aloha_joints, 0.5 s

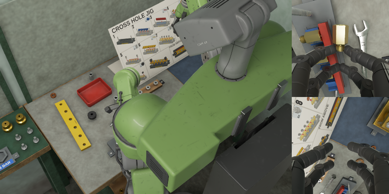R joints 22 9 82 26 111 159 -119, 530 -377 224, 0 0 -100, -88 -47 0, 24, tips 18 -20 146, 18 20 147, -18 20 146, -18 -20 147. L joints -29 -31 73 68 123 143 -41, 392 30 75, 0 1 -100, 97 -23 0, 10, tips 18 12 146, 18 -14 146, -18 -5 146, -18 5 146. Torso joints 774. Base. Camera -235 446 1210, 48 -38 -79, -62 -79 1
[-0.501, -0.536, 1.273, 1.188, 2.152, 2.493, -0.719, 0.08, 0.018, 0.012, 0.146, 0.018, -0.014, 0.146, -0.018, -0.005, 0.146, -0.018, 0.005, 0.146, 0.381, 0.150, 1.429, 0.462, 1.935, 2.768, -2.078, 0.19, 0.018, -0.020, 0.146, 0.018, 0.020, 0.147, -0.018, 0.020, 0.146, -0.018, -0.020, 0.147, 0.774, 0.000, 0.000, 0.000]

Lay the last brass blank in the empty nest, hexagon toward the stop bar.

[-0.764, -0.644, 1.428, 1.115, 2.201, 2.438, -1.339, 0.00, 0.018, -0.001, 0.140, 0.018, 0.005, 0.137, -0.018, 0.015, 0.135, -0.018, -0.016, 0.135, 0.382, 0.150, 1.428, 0.463, 1.936, 2.768, -2.077, 0.19, 0.018, -0.020, 0.146, 0.018, 0.020, 0.147, -0.018, 0.020, 0.146, -0.018, -0.020, 0.147, 0.774, 0.000, 0.000, 0.000]
